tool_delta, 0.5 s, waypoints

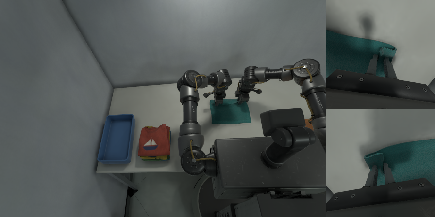R 379 1056 716, 0 100 6, -3 6 -100, 19. L 224 1056 716, 0 100 6, 4 -6 100, 19. Base. Camera 1074, -12 83 55, 99 14 0

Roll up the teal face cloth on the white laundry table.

R500494502506500500493 L499506502494500500493 B500500500
